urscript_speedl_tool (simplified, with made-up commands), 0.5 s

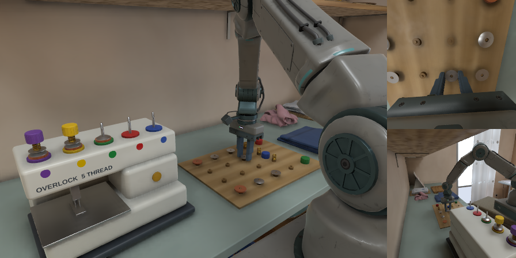R 169 391 817, -1 100 0, -62 -1 79, 29. Base. Camera 418, -1 34 94, 100 2 0

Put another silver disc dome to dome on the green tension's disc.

speedl(in_tool([0.042, 0.000, -0.091, 0.00, 0.00, 0.00]), a=5)
rq_move(209)
set_base([0.000, 0.000, 0.000])
